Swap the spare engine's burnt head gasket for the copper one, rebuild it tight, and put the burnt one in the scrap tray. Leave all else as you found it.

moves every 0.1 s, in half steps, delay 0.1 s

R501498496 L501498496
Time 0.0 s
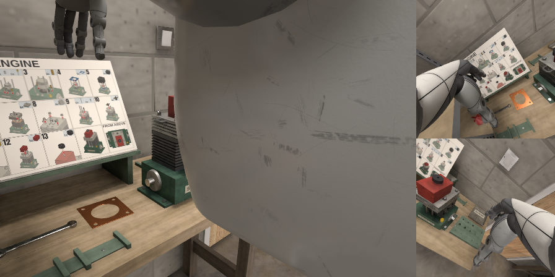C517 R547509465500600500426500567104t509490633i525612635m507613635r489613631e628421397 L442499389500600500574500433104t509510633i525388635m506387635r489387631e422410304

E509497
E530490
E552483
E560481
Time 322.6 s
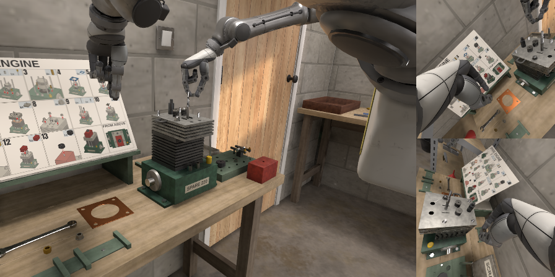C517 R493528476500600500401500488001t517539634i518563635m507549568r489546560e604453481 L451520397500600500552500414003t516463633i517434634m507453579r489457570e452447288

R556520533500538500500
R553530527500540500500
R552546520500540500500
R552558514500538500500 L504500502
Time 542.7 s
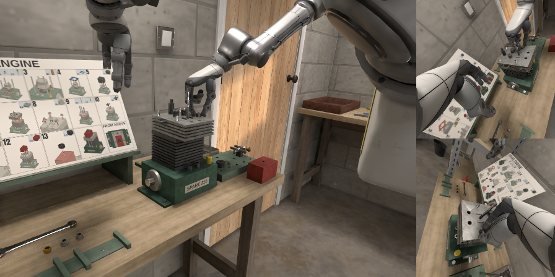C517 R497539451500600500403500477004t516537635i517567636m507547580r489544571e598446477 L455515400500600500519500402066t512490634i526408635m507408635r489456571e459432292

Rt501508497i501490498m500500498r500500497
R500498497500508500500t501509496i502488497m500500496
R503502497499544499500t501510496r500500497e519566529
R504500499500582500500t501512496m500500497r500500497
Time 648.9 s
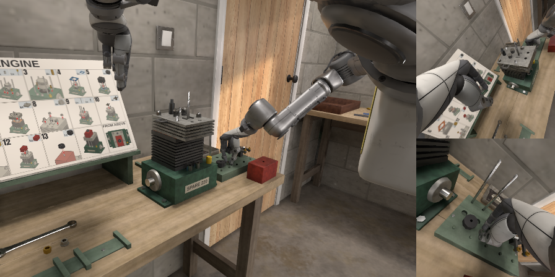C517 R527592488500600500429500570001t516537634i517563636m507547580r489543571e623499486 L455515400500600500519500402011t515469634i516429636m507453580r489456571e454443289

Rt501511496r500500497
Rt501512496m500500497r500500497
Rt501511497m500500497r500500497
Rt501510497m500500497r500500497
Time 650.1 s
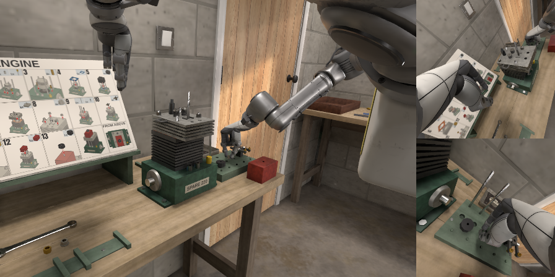C517 R527585488499600500428499569000t517539634i518563636m507547569r489545561e624494487 L455515400500600500519500402011t515469634i516429636m507453580r489456571e454443289

hold
hold
hold
hold
R501476499
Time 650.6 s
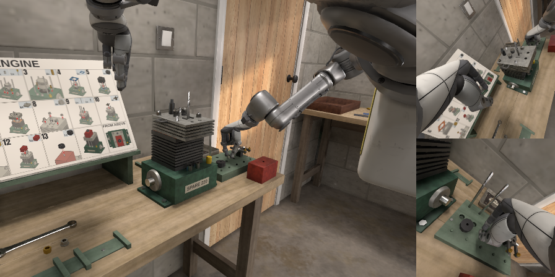C517 R527585488499600500428500569001t517538634i517562636m507548568r488546561e625494487 L455515400500600500519500402011t515469634i516429636m507453580r489456571e454443289

R500454500
R496440498e497456503
R492440494499498499500
R486440494499488499500
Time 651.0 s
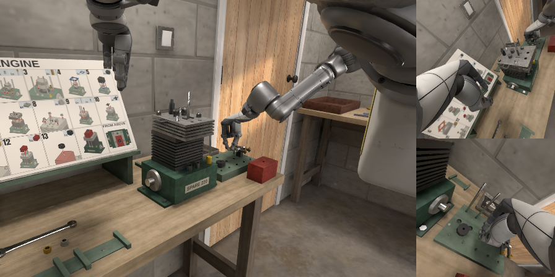C517 R527575488499600500428499569001t517538634i517562636m507548568r488546561e625489487 L455515400500600500519500402011t515469634i516429636m507453580r489456571e454443289

R480442494500478500500
R471428489500470500500
R462410486500466500500
R457400486500464500500e478426494
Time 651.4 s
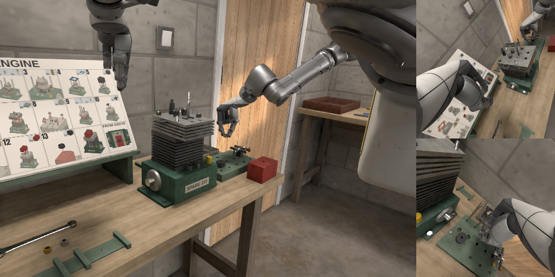C517 R521561486500600500417500556001t517538634i517562636m507548568r488546561e625479487 L455515401500600500519500402011t515469634i516429636m507453580r489456571e454443289

R457400486500464500500e475422491
R457400486500466500500e472424488
R458404485500466500500
R457412483500464500500
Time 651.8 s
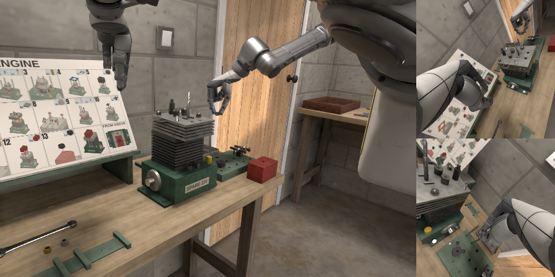C517 R512541484500600500406500533001t517538634i517562636m507548568r488546561e621463485 L455515400500600500519500402011t515469634i516429636m507453580r489456571e454443289

R455424482500464500500
R450440473500464500500
R443454466500464500500t501512496i502489496m500501500r500501500
R438472457500462500500
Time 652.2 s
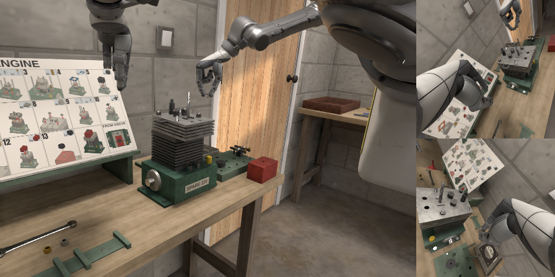C517 R501527479500600500400500507001t517538634i517562636m507548568r488546560e614452482 L455515400500600500519500402011t515469634i516429636m507453580r489456571e454443289

R438486454500462500500e427502490
R442496456500464500500t501511496e428514491
R447500459501466501500e435524493
R463508469500474500500e449528496
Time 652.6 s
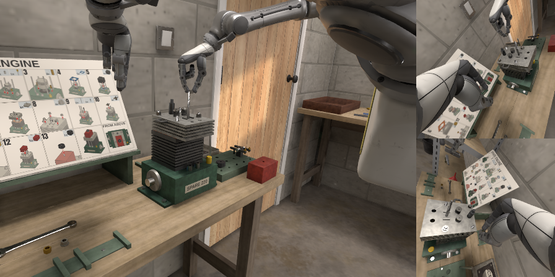C517 R488524470500600500402500480001t517539634i517563636m507549568r488547560e600451480 L455515400500600500519500402011t515469634i516429636m507453580r489456571e454443289

R476514481500482500500
R485524487
R490534490
R496538493
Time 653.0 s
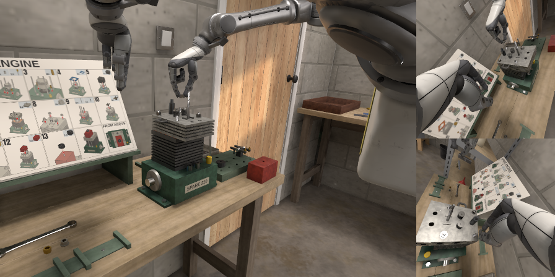C517 R482528466500600500405500469001t517539634i517563636m507549568r488547560e592456479 L455515400500600500519500402011t515469634i516429636m507453580r489456571e454443289

R500532497
R501520499
hold
hold
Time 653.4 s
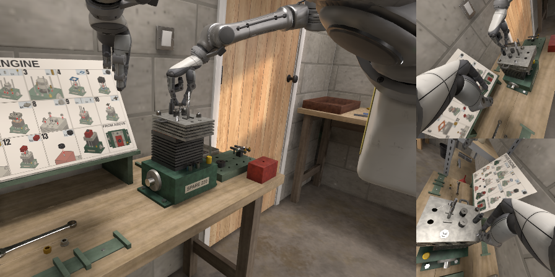C517 R482534466500600500405500469001t517539634i517563636m507549568r488547560e590459479 L455515400500600500519500402011t515469634i516429636m507453580r489456571e454443289

hold
R504502499
R503506500
R503508500
R503506500
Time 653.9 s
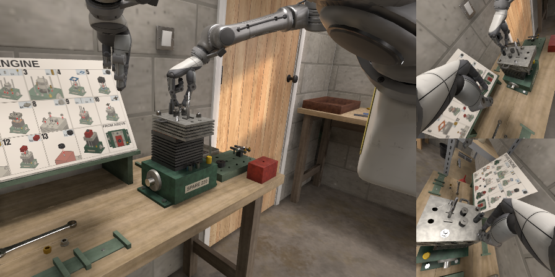C517 R482535466500600500405500469001t517539634i517563636m507549568r488547560e590460480 L455515400500600500519500402011t515469634i516429636m507453580r489456571e454443289

R504504499
R503502497
hold
hold
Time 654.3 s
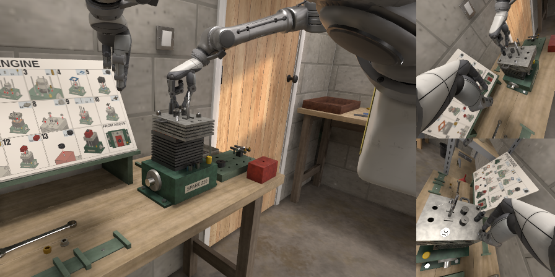C517 R482536466500600500405500469001t517539634i517563636m507549568r488547560e590460480 L455515400500600500519500402011t515469634i516429636m507453580r489456571e454443289

hold
R503506500e493504498
R503512500500504500500e493504498
R503508500500524500500e495484494
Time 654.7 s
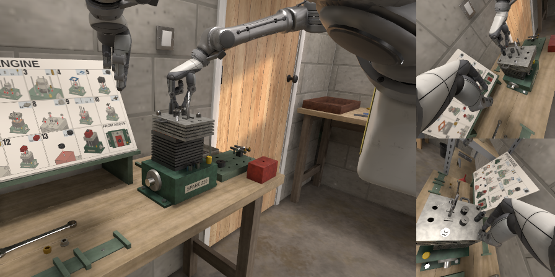C517 R482537466500600500405500469001t517539634i517563636m507549568r488547560e590460480 L455515400500600500519500402011t515469634i516429636m507453580r489456571e454443289

R504502499500546500500e497472491
R504500499501556501500 L503498497
R504500499501558501500
R504500499499560501500
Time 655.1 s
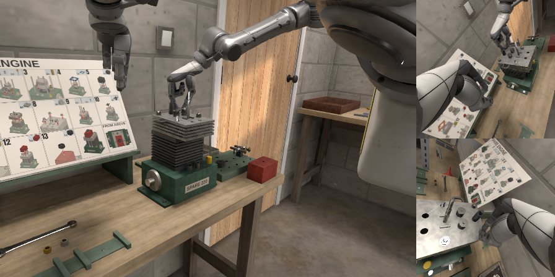C517 R482538466500600500400500496001t517539634i517563636m507549568r488547560e590456479 L455515400500600500519500402011t515469634i516429636m507453580r489456571e454443289

R504500499499560501500
R504500499500560500500
R503500497503560500500
R501500499501560499500e459506486
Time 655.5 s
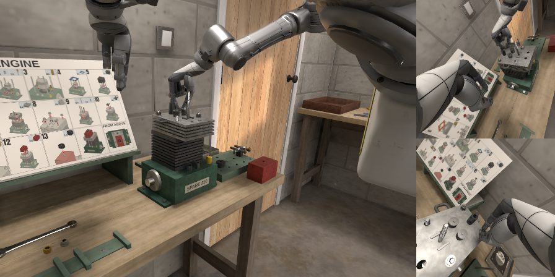C517 R482538466500600499408500538001t517539634i517563636m507549568r488547560e589460479 L455515400500600500519500402011t515469634i516429636m507453580r489456571e454443288

R501500499500560500500
R503500500500558500500
R503500500501558499500e450498476
R501500499501560499500
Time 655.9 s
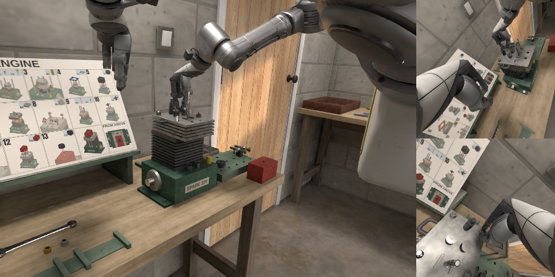C517 R482538466499600499432500573001t517538634i517563635m507549568r488547560e582461477 L455515400500600500519500402011t515469634i516429636m507453580r489456571e454443289

R501500499501560499500
R503500500501560499500
R503500500501560499500e443502466
R501500499500560497500
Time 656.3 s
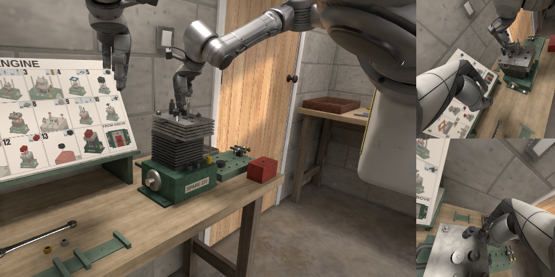C517 R482538466499600500469500595001t516538634i517562635m507549568r488547560e572461471 L455515400500600500519500402011t515469634i516429636m507453580r489456571e454443289

R501500499500556497500t501509498i501492498
Rt500503499i500497499
R503500500500500500500t500499500i500500499
R504500502500456500500i500501500
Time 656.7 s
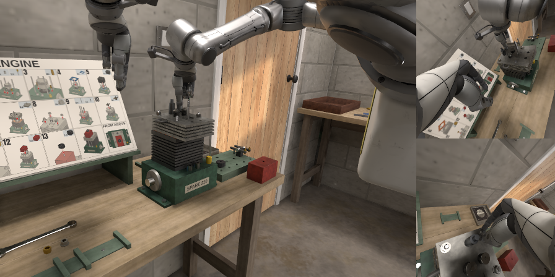C517 R482538466500600500504500600002t516538634i517563636m507549568r488547560e563461466 L455515400500600500519500402011t515469634i516429636m507453580r489456571e454443289

R504500502500418500500t500499500e561494538
R506498500500398500500i500501500
R506496500500394500500t500498500i500502500
R506498500499394501500t500498499i500502499e580506540
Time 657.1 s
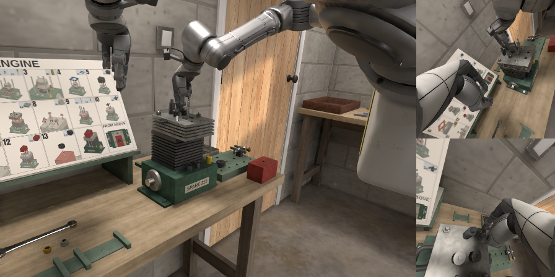C517 R482538466500600500456500590005t516535634i517564636m507549568r488547560e574460473 L455515400500600500519500402011t515469634i516429636m507453580r489456571e454443289

R504498499499394501500
R503498500499396501500i500502500m500499502r500499502
R504500502499398501500t500500501i499502501m500501504r500498505e530478505
R504498502497412503500t500500501m500499507r500499506e503456489
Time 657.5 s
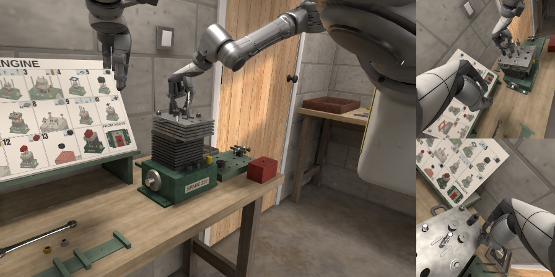C517 R482539465502600501406501535008t516533633i517567635m507549569r488547561e588460479 L455515400500600500519500402011t515469634i516429636m507453580r489456571e454443288

R501496501497428503500m500500504r501499505
R499496501499438501500m500500502r501499504e490516501
R500496500499456501500t500503500i500496500m499499506r500498505
R504498499t501505500i501494500
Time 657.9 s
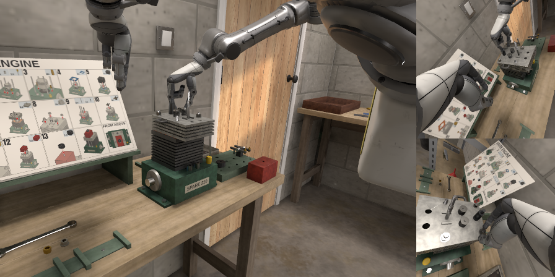C517 R482538466500600501402500479009t516533634i516568636m507548574r489545568e588455478 L455515400500600500519500402011t515469634i516429636m507453580r489456571e454443289

Ri501493500m500499504
R504496496500498500500t500504500i500498499
Rt500501500i500496499
R503498500500502500500t500504499i501492498r500500499
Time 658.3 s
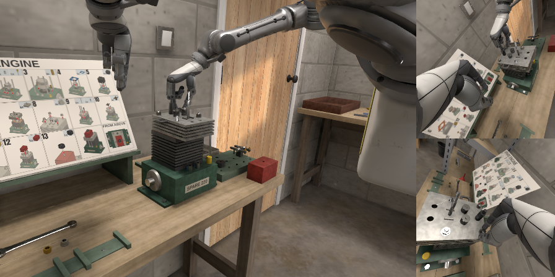C517 R482538466500600500405500470002t516537635i517565636m507547580r489543572e589458479 L455515400500600500519500402011t515469634i516429636m507453580r489456571e454443288

R501498501500520500500t501509497i502487496m500500497r500500497
R504498502500544500500t501511496i503485495e497482494
R506498497500558500500t501511496m500500496r500500497e510516507
R506500497500570500500t501511497i502487496m500500497r500500497e511550517
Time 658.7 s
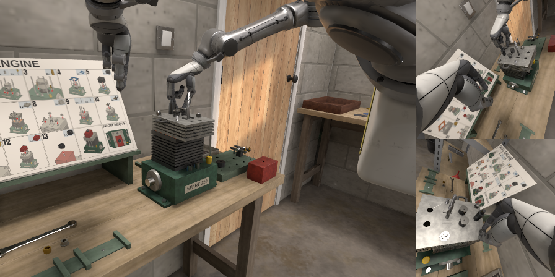C517 R482538466500600500401500485001t516538634i517563636m507547578r489543569e589455478 L455515400500600500519500402011t515469634i516430636m507453580r489456571e454443288

R504500499501588501500t501511497m500500497r500500497
R504498499501600501500t501510497m500500497r500501497
R501498499501606501500
R501498499501606501500t501510497i502486495m500500497r500501497e426508471
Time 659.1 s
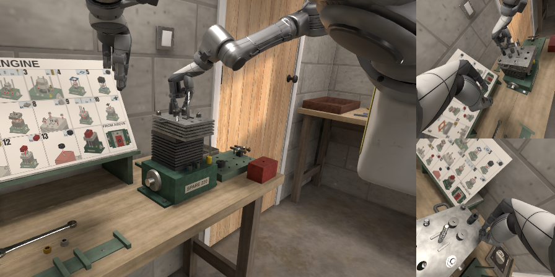C517 R482538466500600499410501544000t517539634i517564636m507547574r489544565e588463480 L455515400500600500519500402011t515469634i516430636m507453580r489456571e454443288

R501498499501606499500
R503498500501606499500t501511496m500500497r500501497e408500452
R503498497501606499500e407500445
R503498497503588497500t501507498i501493498e419498447
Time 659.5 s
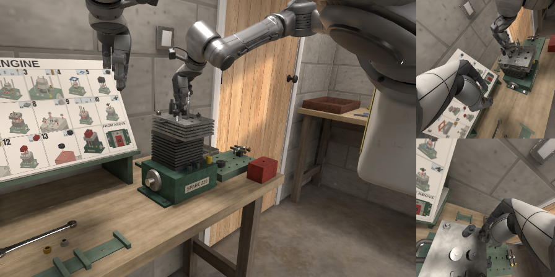C517 R482539466499600499466501594001t516537634i518562636m507547571r489545562e573464473 L455515400500600500519500402011t515469634i516430636m507453580r489456571e454443289

Rt500502500i500499500m500500501r500499501
R503498500501494499500t500500501i500501500
R504498502500444500500t500499500e536494524
R504498502500410500500i500501500m500500501r500500501
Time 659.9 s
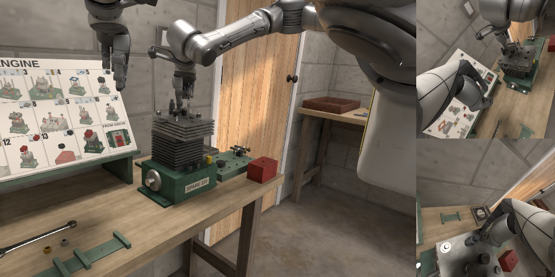C517 R482538466499600500500500600003t516536635i517563636m507547570r489544562e565463468 L454515400500600500519500402011t515469634i516430636m507453580r489456571e454443289

R504498499500396500500t500499500i500501500
R504500499500394500500t499496500i499504500e582504543
R504500499499394501500i499505499m500500502r500499504
R504498499499394501500t500498499r500499506e567498527
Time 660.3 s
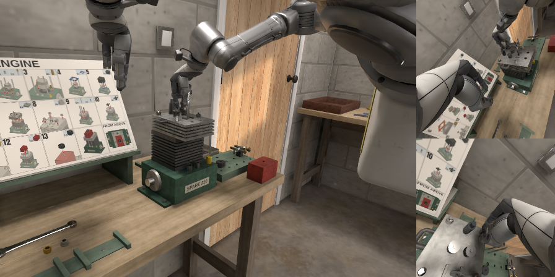C517 R482539466501600500435500576006t516534635i517565636m507547571r489544563e580462476 L455515400500600500519500402011t515469634i516430636m507453580r489456571e454443288

R504496502499394501500t500501500i499502500m500500506r500500506
R504498502499400501500t500501500m499500506r500500504e520464498
R503496503497416503500i500499500m500500502
R500496503497430503500m500500503e490488493
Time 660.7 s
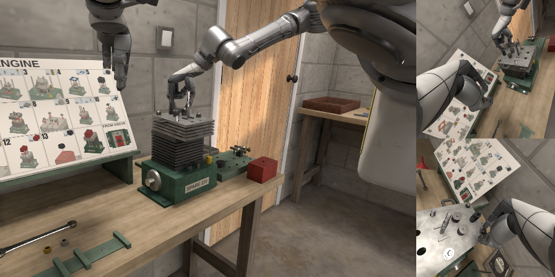C517 R482539466501600501401501511009t516533634i516570636m507547577r489544570e590458479 L455515400500600500519500402011t515469634i516430636m507453580r489456571e454443288

R500496497499440501500t500503500r500500501e494536508
R502496496499466501500t501505500
R504498499499492501500t501505500
R503498500500500500500t501505500
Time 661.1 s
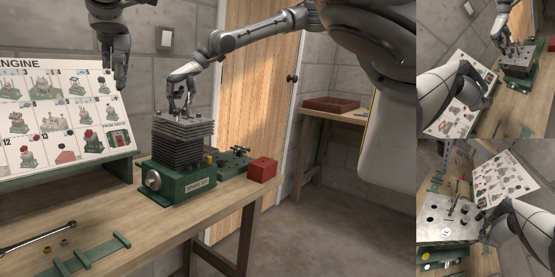C517 R482539466500600500404500470006t516535635i516568635m507547580r489543571e589460480 L455515400500600500519500402011t515469634i516430636m507453580r489456571e454443289

R503498497500496500500t500501500i500499500
R501498499500500500500t500504498i500495499m500500499r500500499
R503498500500512500500t501509497i502491498m500500497r500500497
R503498500500536500500t501511496i502490497m500500496
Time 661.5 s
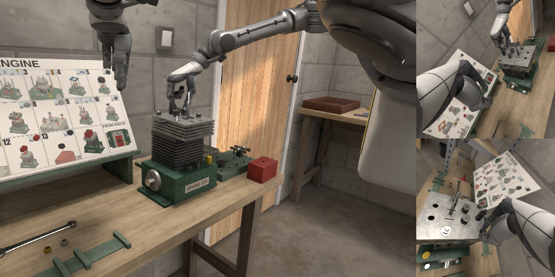C517 R482539466500600500405500470003t516538635i517567635m507547580r489543571e590460480 L455515400500600500519500402011t515469634i516430636m507453580r489456571e454443289

R503498497500556500500t501510497r500500497e504502502
R503498494500566500500t501511497i501491497m500500497r500500497e510542513
R503498497500582500500t501511497m500500497r500500497
R501498499501598501500t501510497m500500497r500501497
